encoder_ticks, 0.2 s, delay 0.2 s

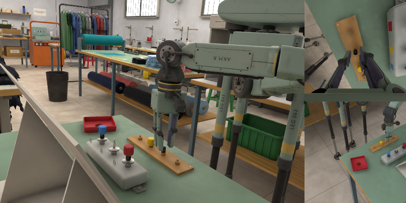R joints -47 105 81 125 73 89 -136, 591 -116 852, 0 0 -100, 84 -55 0, 24. Torso joints 580. Camera 1133 233 1143, -77 -58 -27, -61 79 7
1511,3238,2968,3470,2878,3059,506,24,580

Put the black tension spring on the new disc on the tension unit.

1512,3230,2988,3477,2896,3046,502,24,580
